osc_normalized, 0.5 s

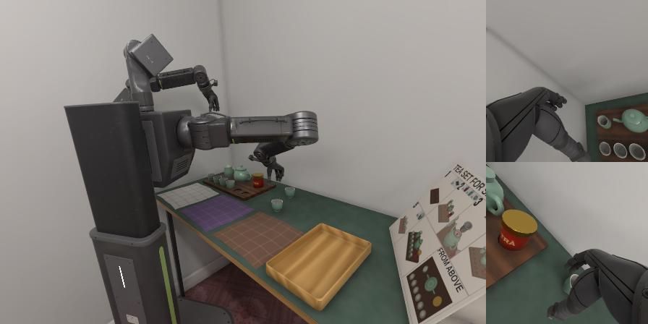R 444 -362 88, -1 0 -100, 91 -41 -1, 66, tips 12 0 105, 20 78 105, 5 78 106, -8 34 55, -18 33 50. L 568 -17 440, 0 0 -100, -100 0 0, 81, tips 13 10 103, 18 -89 104, 3 -90 105, -11 -90 102, -24 -88 86. Base. Camera -581 -550 483, 91 31 -27, 30 -95 -6

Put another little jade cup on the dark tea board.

[0.116, -0.342, -0.102, 0.002, -0.004, -0.078, -0.63, 0.000, 0.000, 0.000, 0.000, 0.000, 0.000, 0.000, 0.000, 0.000, 0.000, 0.000, 0.000, 0.000, 0.000, 0.000, 0.002, 0.001, -0.001, 0.000, 0.000, 0.000, -1.00, 0.000, 0.000, 0.000, 0.000, 0.000, 0.000, 0.000, 0.000, 0.000, 0.000, 0.000, 0.000, 0.000, 0.000, 0.000, 0.000, 0.000, 0.000]
